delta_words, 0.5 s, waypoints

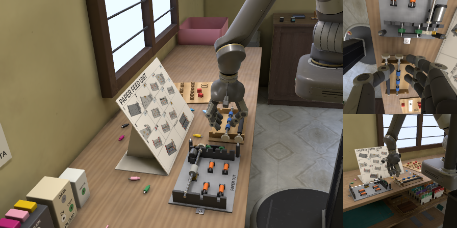R 164 584 1046, 0 99 17, -97 -4 26, 28, tips 0 -26 176, 30 24 178, 0 25 178, -30 24 178. Base. Camera 686, -3 46 89, 100 6 0

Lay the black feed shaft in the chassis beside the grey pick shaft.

R right 81 down 26 away 121 tipaway 6 tipright 2t500499500i500499500m500500500r500500500 B500500500
